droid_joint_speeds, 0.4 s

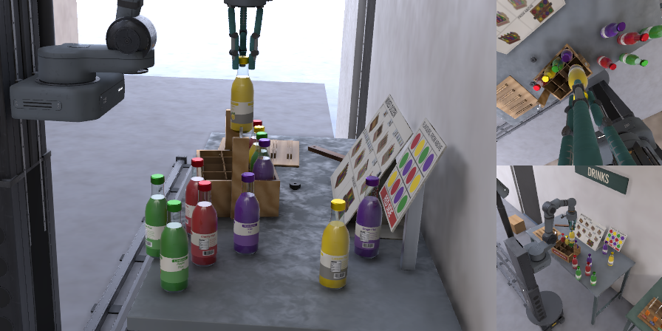R joints -8 4 0 108 -24 85 -32, 484 41 380, 0 1 -100, 19 -98 -1, 29. Torso joints 821. Base. Camera 660 -1590 660, -9 95 -31, 99 11 3

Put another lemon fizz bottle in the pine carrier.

[-0.05, 0.08, 0.23, 0.58, 0.34, -0.99, 0.30, 1.00, 0.000, 0.000, 0.000, 0.000]
